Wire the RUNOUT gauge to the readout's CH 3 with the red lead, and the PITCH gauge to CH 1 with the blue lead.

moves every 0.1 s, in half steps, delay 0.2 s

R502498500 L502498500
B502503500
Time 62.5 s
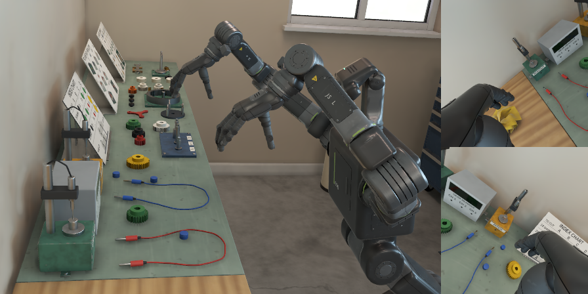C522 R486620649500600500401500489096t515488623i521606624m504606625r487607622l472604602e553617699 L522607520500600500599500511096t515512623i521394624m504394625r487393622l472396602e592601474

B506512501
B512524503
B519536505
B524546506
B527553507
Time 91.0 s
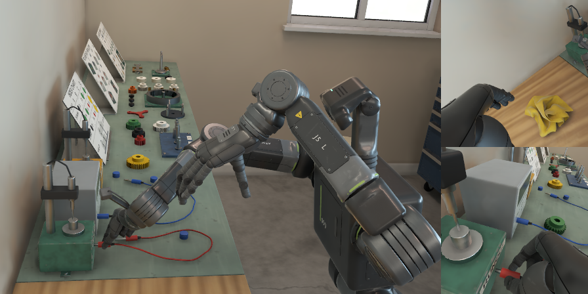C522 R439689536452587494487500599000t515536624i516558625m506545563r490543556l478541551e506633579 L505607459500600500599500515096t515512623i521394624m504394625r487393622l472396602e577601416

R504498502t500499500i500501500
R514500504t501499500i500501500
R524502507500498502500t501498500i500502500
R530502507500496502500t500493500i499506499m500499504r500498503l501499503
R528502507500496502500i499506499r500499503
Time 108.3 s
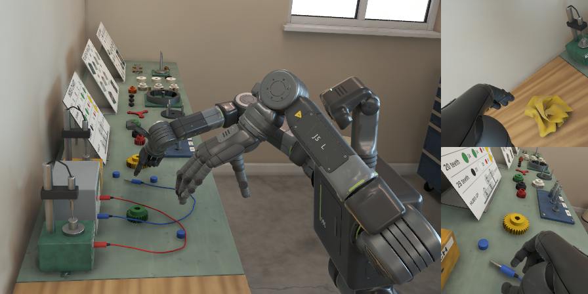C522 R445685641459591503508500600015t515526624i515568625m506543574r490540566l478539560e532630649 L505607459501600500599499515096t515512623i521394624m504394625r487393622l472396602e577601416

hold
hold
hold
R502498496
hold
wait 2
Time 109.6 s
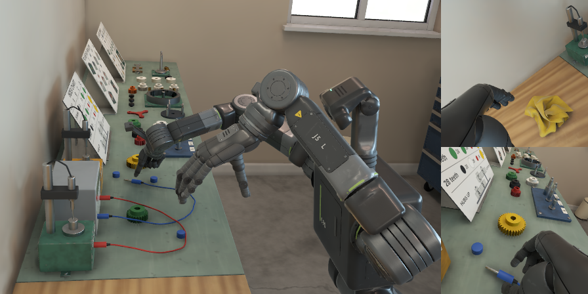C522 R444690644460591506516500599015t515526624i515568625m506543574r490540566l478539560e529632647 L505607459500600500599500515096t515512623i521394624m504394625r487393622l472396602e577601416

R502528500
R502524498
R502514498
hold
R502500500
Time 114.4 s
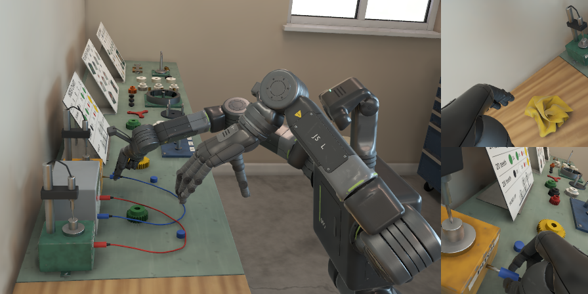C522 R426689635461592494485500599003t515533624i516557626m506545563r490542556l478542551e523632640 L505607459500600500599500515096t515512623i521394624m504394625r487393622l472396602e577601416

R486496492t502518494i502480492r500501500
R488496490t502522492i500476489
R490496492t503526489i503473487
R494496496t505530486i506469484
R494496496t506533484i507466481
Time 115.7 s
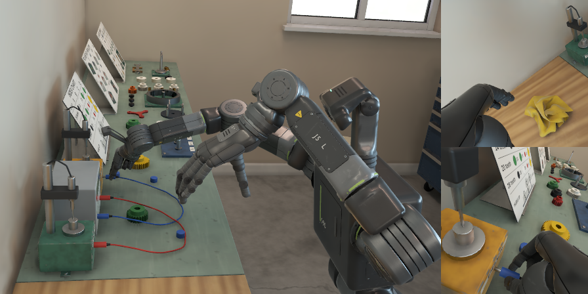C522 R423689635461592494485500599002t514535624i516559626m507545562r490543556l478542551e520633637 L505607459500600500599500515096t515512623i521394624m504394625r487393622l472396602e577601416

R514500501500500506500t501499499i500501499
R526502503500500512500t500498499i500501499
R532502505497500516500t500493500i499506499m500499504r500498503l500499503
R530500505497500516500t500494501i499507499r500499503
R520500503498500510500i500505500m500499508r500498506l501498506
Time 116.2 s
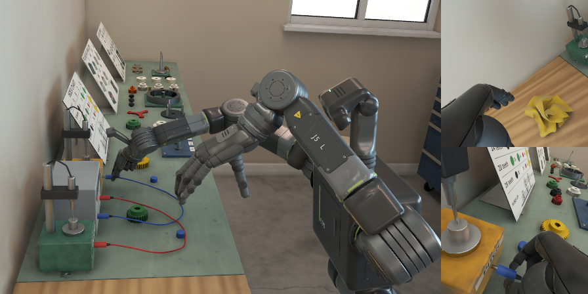C522 R426690635455589493485500599008t514531623i515563625m507545563r490543557l478541552e524633642 L505607459500600500599499515096t515512623i521394624m504394625r487393622l472396602e577601416

Rt500499501i500501500m500500505r500500504
Ri500499500m500500503r500500502l500500503
Rm500500502r500500502l500500502
hold
Rt500506500i500496500m499500504r500499503l501499502
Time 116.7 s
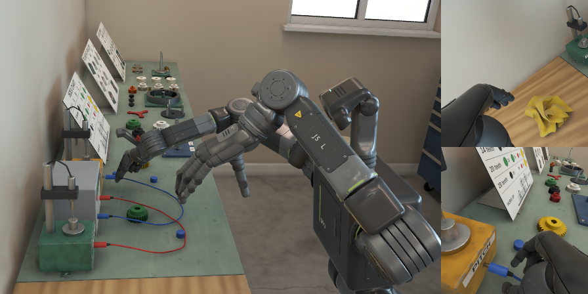C522 R429690635451587492485500599013t515527625i515567625m507543571r490541563l478539558e527633645 L505607459501600500599499515096t515512623i521394624m504394625r487393622l472396602e577601416

R500498500
R498498500500498502500t500505500i500496500m500500502
Rt500505500i500496500r500500501
Rt500505500i500496500
Rt500505500i500495500
Ri501495500
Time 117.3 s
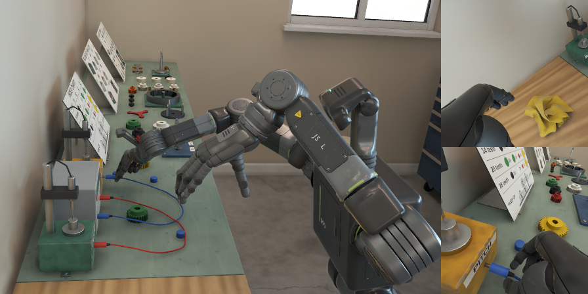C522 R428690635450586492484500599003t515534625i515562625m506543574r490540566l479539560e527633645 L505607459500600500599500515096t515512623i521394624m504394625r487393622l472396602e577601416

Rt500500499i500497500
Rt502510497i502491497m500500499r500500499l500501499
Rt503517494i503485494m500500497r500500497l500500497
Rl501500497
Rt503519493i503483493m500500497r500500497l501500497
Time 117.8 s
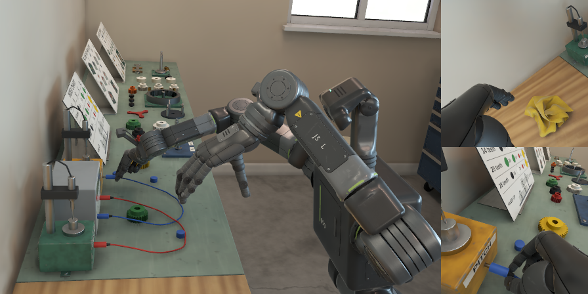C522 R428690636451587492484500599000t514538624i516557625m506543574r490540565l479539559e527633645 L505607459500600500599500515096t515512623i521394624m504394625r487393622l472396602e577601416

R498496498500500500500t502522491i503480491m500500497r500500497l501501497
R494494496t503525489i504477489m500500497r500500497
R486494492t503528486i503474486m500500497r500500497l500500498
R481494485t504531484i504471484m500500497r500500497l500500498
R475492481i506471484m500500497l500500498
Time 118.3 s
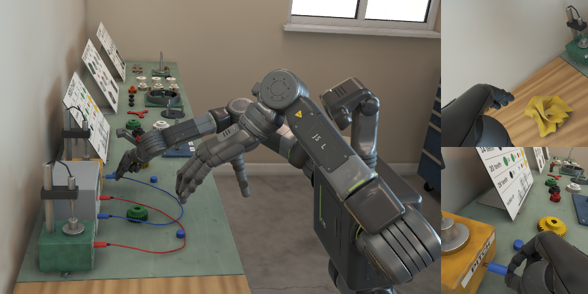C522 R428690636451587492485500599000t514540624i516556625m507543568r490540560l479540555e526633645 L505607459500600500599500515096t515512623i521394624m504394625r487393622l472396602e577601416

R469492481m500500497r499501498l500501498
R471494481m500500497
R479492483
R481490481m500501499r500501499l500501499
hold
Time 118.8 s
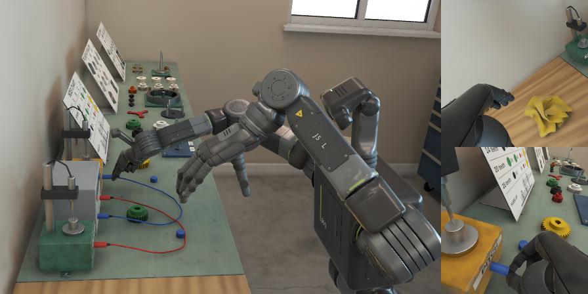C522 R425691634452587493486500599000t514541623i516557625m507544564r490541557l479541552e524634641 L505607459500600500599500515096t515512623i521394624m504394625r487393622l472396602e577601416

hold
Rm500501499r500502499
hold
R484492487t506528486i506471485r500501500
R494494496t504515493i503483492m500500502r500499502l500499501
R500494504t502493500i500503499m500499505r500497505l501498506
R502494504t501481501i499514500m499498510r500499506l501498505
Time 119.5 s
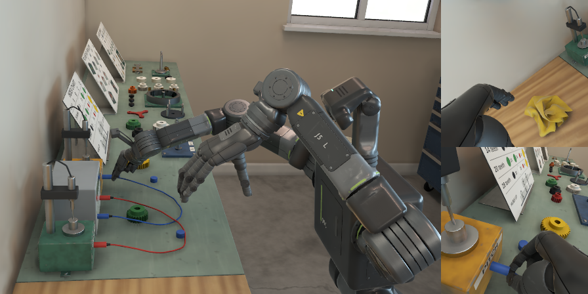C522 R425691634452587493486500599000t514542623i516557625m507545562r490543556l478541551e524634642 L506607459500600500599500515096t515512623i521394624m504394625r487393622l472396602e577601416

R504492502t501480501i499516501r500499504l500499503
R510488500t500484501i499514501r500500502l500500502
R516482503t500495500i500504500m500500502r500500502
R522466503m500500502r500500502
R530452507i500498500r500500502l500500502
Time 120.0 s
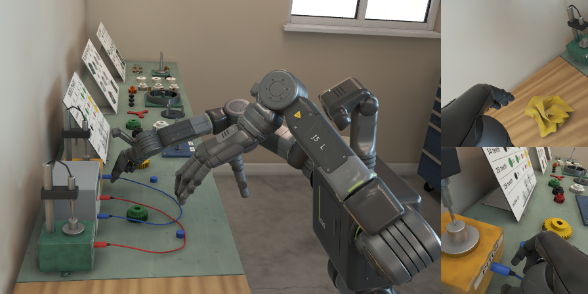C522 R426689635451587492484500599023t515521624i515574625m506543573r490541562l478539557e526633644 L505607459501600500599499515096t515512623i521394624m504394625r487393622l472396602e577601416

R543438520t500501500r500500502e539476531 Le498500500
R559436534
R569440542r500499501l501500501
R566452544
R555462538
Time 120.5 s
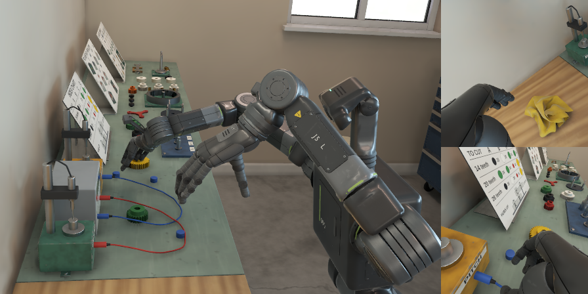C522 R436677640450586492484500599021t515521624i515572625m506543574r490541565l478539559e537629654 L505607459500600500599500515096t515512623i521394624m504394625r487393622l472396602e577601416

R537474527
R520484513
hold
hold
hold
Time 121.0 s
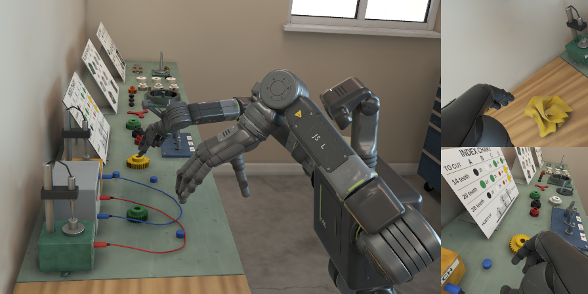C522 R446670647450586492484500599021t515522624i515572625m506543574r490540566l479539560e546631659 L505607459500600500599500515096t515512623i521394624m504394625r487393622l472396602e577601416

hold
hold
hold
hold
hold
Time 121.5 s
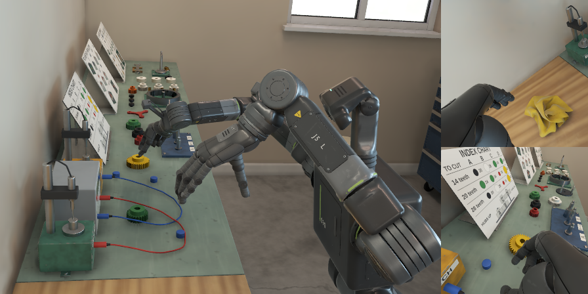C522 R446670647451587492484500599021t515522624i515572625m506543574r490540566l479539560e545631659 L505607459500600500599500515096t515512623i521394624m504394625r487393622l472396602e577601416

hold
hold
hold
hold
hold
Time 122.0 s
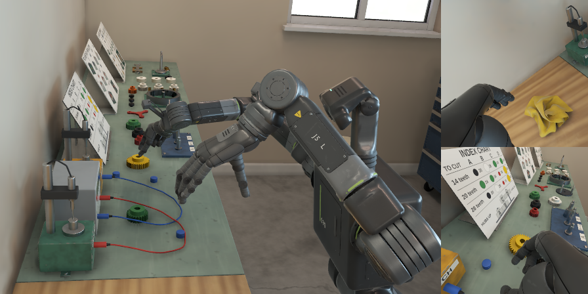C522 R446670647451587492484500599021t515522624i515572625m506543574r490540566l479539560e545631659 L505607459500600500599500515096t515512623i521394624m504394625r487393622l472396602e577601416

done
